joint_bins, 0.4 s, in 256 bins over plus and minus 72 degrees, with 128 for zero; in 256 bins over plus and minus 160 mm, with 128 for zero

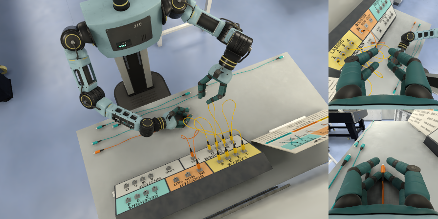R joints 34 11 -49 75 97 -54 17, 473 130 27, -3 95 -32, 100 4 0, 13, tips 19 -15 131, 19 15 131, -19 9 129, -19 -11 130. L joints 60 46 -25 104 89 -91 75, 525 170 299, 35 -62 -70, -87 -50 0, 20, tips 19 18 131, 19 -18 131, -19 -18 131, -19 18 131. Torso joints 640. Base. Camera 825 -101 1075, -37 12 -92, 38 93 -3

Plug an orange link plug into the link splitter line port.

125 147 124 175 104 137 177 31 128 128 128 128 128 128 128 128 128 128 128 128 128 128 128 128 128 128 128 44 128 128 128 128 128 128 128 128 128 128 128 128 128 128 128 128
